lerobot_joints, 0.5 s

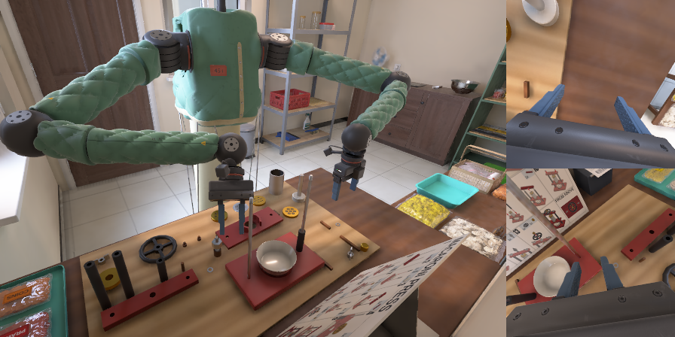R joints 67 46 -85 120 27 -89 93, 754 -172 133, 64 -19 -74, -29 -96 -1, 36. L joints 70 59 -89 119 72 -83 -104, 637 278 72, -1 4 -100, -25 97 4, 90. Torso joints 730. Base. Camera 1212 -306 571, -81 33 -49, 36 93 3
{"right_j1.pos": 67.0, "right_j2.pos": 45.8, "right_j3.pos": -85.5, "right_j4.pos": 120.4, "right_j5.pos": 27.5, "right_j6.pos": -88.8, "right_j7.pos": 93.0, "right_grip.pos": 33, "left_j1.pos": 69.8, "left_j2.pos": 58.6, "left_j3.pos": -88.7, "left_j4.pos": 119.0, "left_j5.pos": 71.9, "left_j6.pos": -83.3, "left_j7.pos": -103.8, "left_grip.pos": 82, "t1.pos": 730.4, "forward.pos": 0.0, "left.pos": 0.0, "turn_left.pos": 0.0}

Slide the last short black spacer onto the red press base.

{"right_j1.pos": 65.4, "right_j2.pos": 53.5, "right_j3.pos": -84.4, "right_j4.pos": 120.4, "right_j5.pos": 27.8, "right_j6.pos": -90.1, "right_j7.pos": 97.6, "right_grip.pos": 33, "left_j1.pos": 69.9, "left_j2.pos": 58.6, "left_j3.pos": -88.7, "left_j4.pos": 119.0, "left_j5.pos": 72.0, "left_j6.pos": -83.3, "left_j7.pos": -103.9, "left_grip.pos": 82, "t1.pos": 729.2, "forward.pos": -0.1, "left.pos": -0.1, "turn_left.pos": 0.0}
